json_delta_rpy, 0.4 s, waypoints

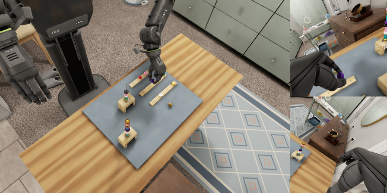R 499 -217 448, 0 0 -100, 100 0 0, 81, tips 13 -10 103, 18 89 104, 3 90 105, -11 90 102, -24 88 86. L 522 185 155, 5 -30 -95, -99 -15 0, 5, tips 13 -27 104, 13 -52 105, 5 -37 56, -9 -35 49, -18 -34 45. Base. Camera 873 -192 892, -36 35 -87, 61 79 7

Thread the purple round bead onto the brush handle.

{"right": {"position": {"x": 0.1, "y": -0.6, "z": -0.3}}, "left": {"position": {"x": -19.2, "y": -85.8, "z": 72.1}, "rotation": {"roll": -0.1, "pitch": 0.2, "yaw": -0.2}, "grip": 0.00, "thumb": {"thumb_x": 0.9, "thumb_y": -9.5, "thumb_z": -2.7}, "index": {"index_x": 1.1, "index_y": 8.7, "index_z": -2.7}, "middle": {"middle_x": 0.0, "middle_y": -1.0, "middle_z": -2.7}, "ring": {"ring_x": 0.0, "ring_y": -1.0, "ring_z": -2.0}, "little": {"little_x": 0.1, "little_y": -0.7, "little_z": -1.7}}}
